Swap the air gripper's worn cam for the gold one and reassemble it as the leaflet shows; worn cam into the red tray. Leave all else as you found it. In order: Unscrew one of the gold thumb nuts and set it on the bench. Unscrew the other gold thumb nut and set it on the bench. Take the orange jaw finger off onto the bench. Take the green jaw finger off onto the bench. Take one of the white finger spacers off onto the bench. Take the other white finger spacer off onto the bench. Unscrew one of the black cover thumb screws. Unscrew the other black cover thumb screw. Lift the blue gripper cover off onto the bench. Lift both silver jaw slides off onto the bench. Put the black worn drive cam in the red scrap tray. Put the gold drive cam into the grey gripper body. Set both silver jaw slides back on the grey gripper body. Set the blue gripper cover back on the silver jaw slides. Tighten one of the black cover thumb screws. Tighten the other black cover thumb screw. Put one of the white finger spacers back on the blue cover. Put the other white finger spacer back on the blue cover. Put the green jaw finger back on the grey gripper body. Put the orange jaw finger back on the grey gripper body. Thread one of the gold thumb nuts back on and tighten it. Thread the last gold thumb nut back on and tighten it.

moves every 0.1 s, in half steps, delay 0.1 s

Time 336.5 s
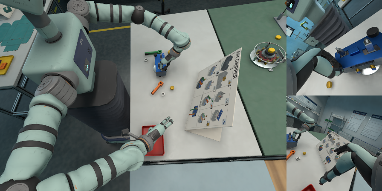C562 R498658291512585551587466536081t513490603i518589604m503590605e421585234 L511692394500600500589500545022t520478604i516442605m504445604e475628439

Lt495505501m500495501
Lt496502500i501499500
L497496502500494500500t497500500i501500500
L497496502500456500500m500499500e491496539
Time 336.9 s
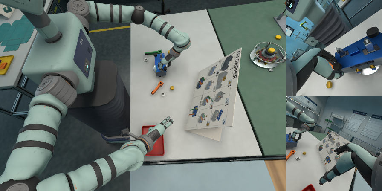C562 R498658291512585551587466536081t513490603i518589604m503590605e421585234 L511692394500600500589500545032t514484604i517438605m504439605e475628439

L497498502500414500500
L497498502500396500500
L498498504499392498500
L498496504497392500500e460484582
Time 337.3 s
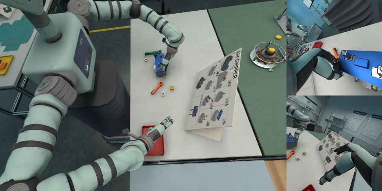C562 R498658291512585551587466536081t513490603i518589604m503590605e421585234 L511692394500600502545498589033t513484604i517438605m504438605e470628453

L498496501497396500500
L497498500499404498500
L497496500499414498500
L497496500497434500500
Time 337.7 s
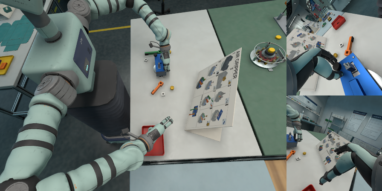C562 R497658292512585551587466536081t513490603i518589604m503590605e421585234 L511692394500600502470498595033t513484604i517438605m504438605e464622468

L497496500497466500500
L498496501
hold
hold
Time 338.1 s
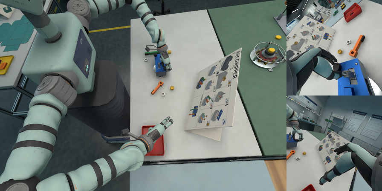C562 R498658291512585551587466536081t513490603i518589604m503590605e421585234 L511692394500600501450500586033t513484604i517438605m504438605e463617469

hold
Lt500498500i500502500m500501500
Lt500495500i500505500m500507500
Lt500495500m500505500
Lt500495500i500505500m500505500
Lt500496500i500505500m500505500
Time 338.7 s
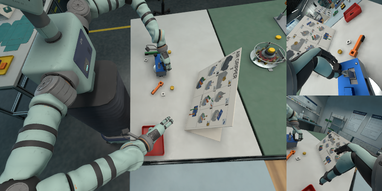C562 R498658291512585551587466536081t513490603i518589604m503590605e421585234 L511692394500600501450500586024t513479605i517443605m504443605e463617469

Lt500499500i500501500m499500500
Lt501487496i500508497m500503498
Lt502474490i500516494m500507497
Lt504466484i499521491m501510496
L498496501499512498500t504468485
L500496500500526500500t504467485i499522491m501511496
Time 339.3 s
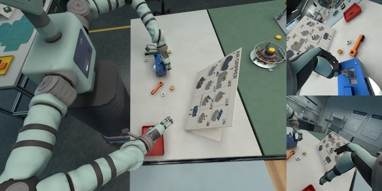C562 R497658292512585551587466536081t513490603i518589604m503590605e421585234 L511692394500600501450500586017t513476604i517446605m503447604e463617469

L501496502500532500500
L500496500500532500500t503467484i501523490
L498498501500532500500t501469485i501522491m500509496
L497498500498534501500t499471487i499520492
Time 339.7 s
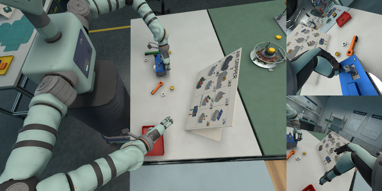C562 R498658291512585551587466536081t513490603i518589604m503590605e421585234 L511692394500600501470499595016t516475604i518446605m504448605e464619468

L494496499500536500500t497474489i495517493m500507497
L496496498499536498500t496477490i494514494m501506497
L497496500500534500500t494479492
L497496500500534500500t493480492i497514495m502505498
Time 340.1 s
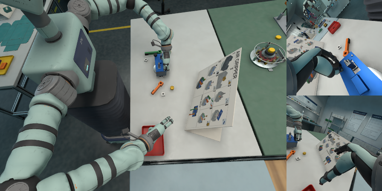C562 R498658292512585551587466536081t513490603i518589604m503590605e421585234 L511692394501600500496500600014t519474604i520447605m502449604e464624466

L500496500500534500500t493479492i499515494
L500496500500534500500t493477491i500516494m501507497
L500496500500534500500t492476490i500517494e516500474
L500496500500534500500t490476489i499517493
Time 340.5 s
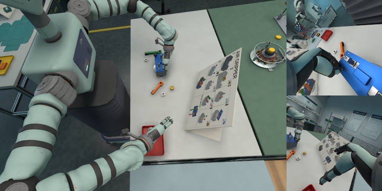C562 R497658291512585551587466536081t513490603i518589604m503590605e421585234 L511692394500600500521500598014t520474604i518447605m503448604e466626462

L498496501502524499500t488478490
Lt486479491i499517494m502507497
L500496500500502500500
Lt485480491
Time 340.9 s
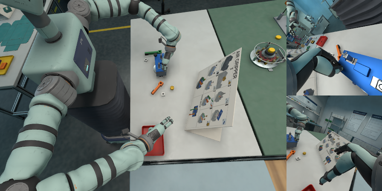C562 R498658291512585551587466536081t513490603i518589604m503590605e421585234 L511692394500600500537500593012t522473603i516447605m502449604e468626458

Lt489482493i501514495m501505498
Lt494493498i501505498m500503499
Lt501500500i500499500m499500500
Lt500501500i499498500m499499500
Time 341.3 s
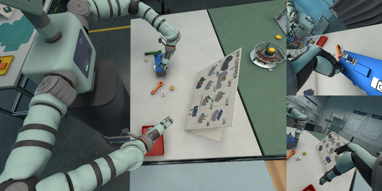C562 R497658291512585551587466536081t513490603i518589604m503590605e421585234 L511692394500600500537500593014t522474604i517447605m503448605e469626458

Lt499501500i499498500m500498500
Lt498502500i499498500m500498500
Lt497505500i500496500m500496500
Lt493512500i501491500m500490500
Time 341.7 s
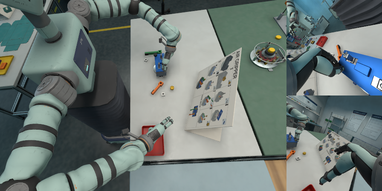C562 R498658291512585551587466536081t513490603i518589604m503590605e421585234 L511692394500600500537500593018t524475604i516444605m503446605e469626458

Lt490512500
Lt492507500i501495500
Lt496502500m501497500
hold
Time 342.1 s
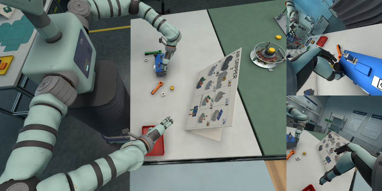C562 R498658291512585551587466536081t513490603i518589604m503590605e421585234 L511692394500600500537500593038t515487604i517436605m503437605e469626458

L497496502
L497482502t499499500
L498462504
L495442506500494500500
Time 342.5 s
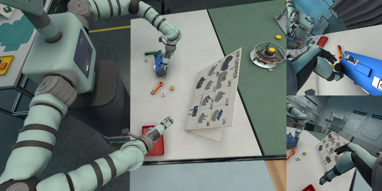C562 R498658291512585551587466536081t513490603i518589604m503590605e421585234 L511689394500600500537500593039t513486604i517436605m504435605e469626459

L486430512500486500500
L468448535500464500500
L449480556500438500500e434458593
L437502570500424500500
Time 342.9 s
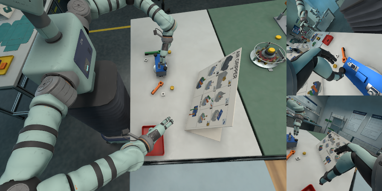C562 R498658291512585551587466536081t513490603i518589604m503590605e421585234 L507678399501600501516499599038t513486604i517436605m504435605e464617468

L434512573498418501500
L434516569498418501500
L433518567498418501500
L433520565498420501500
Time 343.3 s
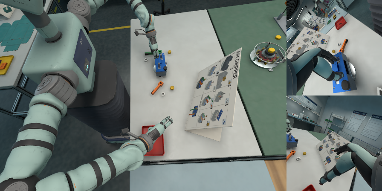C562 R497658292512585551587466536081t513490603i518589604m503590605e421585234 L492681415501600501455499589038t513486604i517436605m504435605e445607487

L436526562498422501500
L449542553500434500500
L464562543499450498500
L480576527499470498500
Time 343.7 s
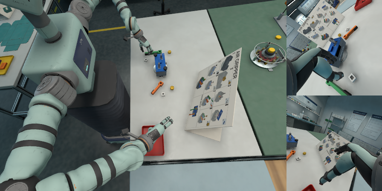C562 R497658291512585551587466536081t513490603i518589604m503590605e421585234 L480690428500600500416500554038t513486604i517436605m504435605e427610496

L491580509502488499500
L498566501
L500544500
L497522500500500500500
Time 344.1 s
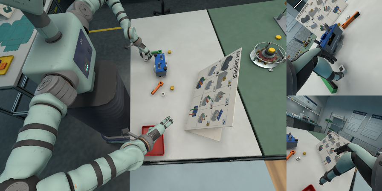C562 R498658292512585551587466536081t513490603i518589604m503590605e421585234 L478706430500600500411500545038t513486604i517436605m504435605e424623495

hold
hold
hold
hold
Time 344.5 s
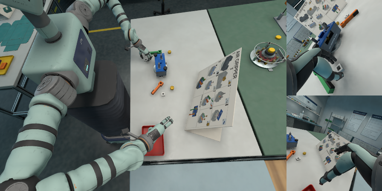C562 R497658292512585551587466536081t513490603i518589604m503590605e421585234 L478708430500600500411500545038t513486604i517436605m504435605e424626495

hold
L500498500
hold
L500496500
hold
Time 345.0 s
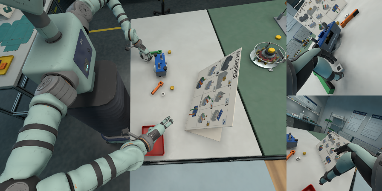C562 R498658292512585551587466536081t513490603i518589604m503590605e421585234 L478708430500600500411500545038t513486604i517436605m504435605e424626495

hold
L496506501500502500500t500499500i501501500m500501500
L496512501500504500500t500496500i501505500m500504500
L496512501500504500500
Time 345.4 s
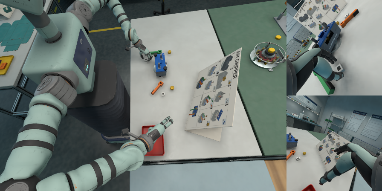C562 R498658291512585551587466536081t513490603i518589604m503590605e421585234 L478709430500600500411500546038t513486604i517436605m504435605e424626495

L497510502t500496500i500505500m500504500
L498506501t500497500i500504500m500504500
L497500500t500497500i500504500m500504500
Lt500497500i500504500m500504500
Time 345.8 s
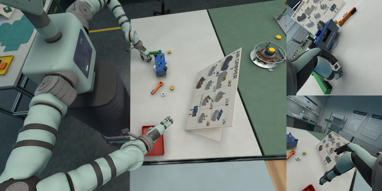C562 R498658292512585551587466536081t513490603i518589604m503590605e421585234 L478711430500600500412500547028t513482604i518442605m504440605e424628494

Lt500497500i500505500m500504500
Lt500497500i500505500m500504500
Lt500497500i500505500m500504500
Lt500502500i499500500m500504500
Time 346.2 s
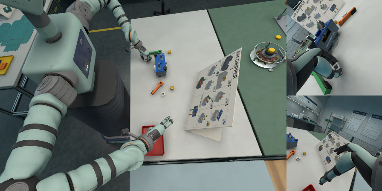C562 R498658291512585551587466536081t513490603i518589604m503590605e421585234 L478711430500600500412500547021t513479604i518446605m504445605e424628494

L498494501t500499500i500502499m500499500
L498476501t500494499i500504499m500499500
L497452500t500489498i500506498m500501499
L500428500t501488497i499507498m500503499
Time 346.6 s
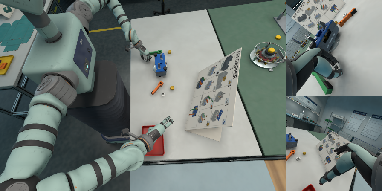C562 R498658292512585551587466536081t513490603i518589604m503590605e421585234 L478709430500600500412500547020t513479604i518448605m504446605e424626495

L505412497500496500500t501490498
L522410489500486500500t502490498i499508498m500504499
L542416480500476500500
L564432469500464500500e559496480
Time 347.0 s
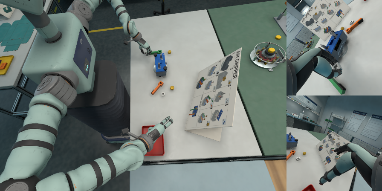C562 R497658292512585551587466536081t513490603i518589604m503590605e421585234 L480692429500600500410500543018t513478604i517448605m504447605e425615496

L581448462500454500500
L589458459500452500500
L584466463500454500500
L555492473500468497500
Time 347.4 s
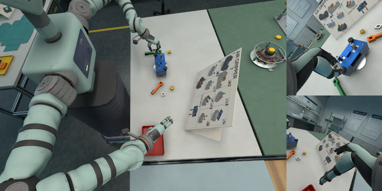C562 R498658292512585551587466536081t513490603i518589604m503590605e421585234 L498680421500600500401500512018t513478604i517448606m504447605e441618489

L525516487500482497500
L508516497
hold
hold
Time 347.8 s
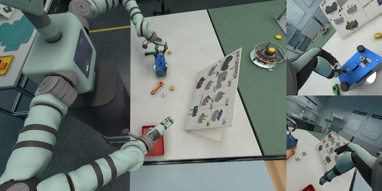C562 R498658291512585551587466536081t513490603i518589604m503590605e421585234 L506681417500600500400500495018t513478604i517448606m504447605e449622482

hold
Lt500489497m500502499
hold
L498504501
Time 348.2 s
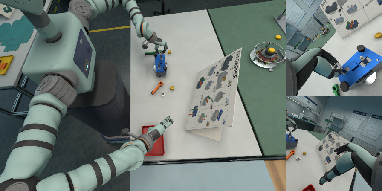C562 R498658291512585551587466536081t513490603i518589604m503590605e421585234 L506681417500600500400500496018t513478604i517448606m504447605e449623482

L502514503
L503518505
L500514503
L498508501
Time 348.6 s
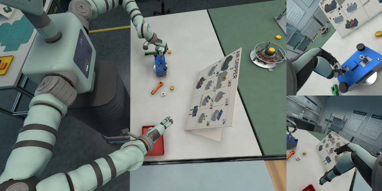C562 R497658291512585551587466536081t513490603i518589604m503590605e421585234 L507684418500600500400500496018t512478604i517448606m503447605e449624482

hold
hold
hold
hold
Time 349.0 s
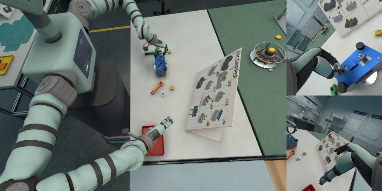C562 R498658291512585551587466536081t513490603i518589604m503590605e421585234 L507685418500600500400500496018t512478604i517448606m503447605e449625482

hold
hold
hold
L497512502
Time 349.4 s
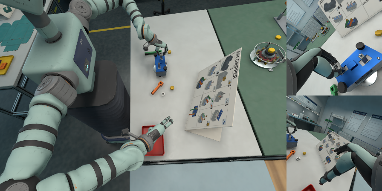C562 R498658291512585551587466536081t513490603i518589604m503590605e421585234 L507685418500600500400500496018t512478604i517448606m503447605e449625482

L497528502498500501500
L498530501
L498524501
L498512501
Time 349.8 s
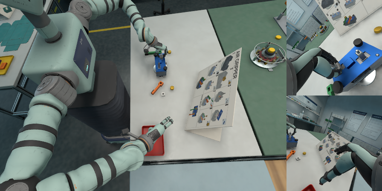C562 R498658291512585551587466536081t513490603i518589604m503590605e421585234 L507691418500600499400500496018t512478604i517448606m503447605e449628481

hold
hold
Lt501495499i500504499m500501500
Lt500501500i500501500m500501500
Li500499500m500499500
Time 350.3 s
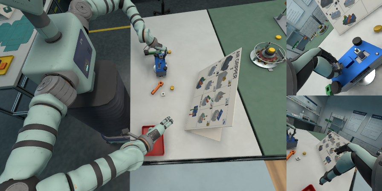C562 R497658291512585551587466536081t513490603i518589604m503590605e421585234 L507692418500600499400500496019t512478604i517448606m503446605e448629481

Lt500501500i500498500m500498500
Lt500501500i500497500m500497500
Lt500502500i500497500m500497500
Lt500508500i500489500m500491500
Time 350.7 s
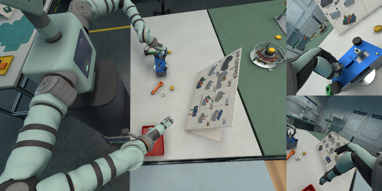C562 R498658291512585551587466536081t513490603i518589604m503590605e421585234 L507692418500600499400500496023t512480604i517445606m503444605e448629481

L497498500t500507500
Lt500504500
hold
Lm500499500
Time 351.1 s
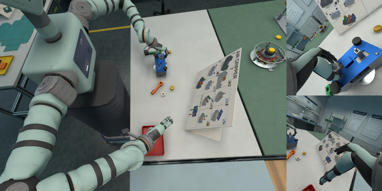C562 R498658291512585551587466536081t513490603i518589604m503590605e421585234 L507692418500600499400500496039t512487604i517435606m503436605e448629481

hold
L498486501
L498464501
L497440500e507460507
L498420494
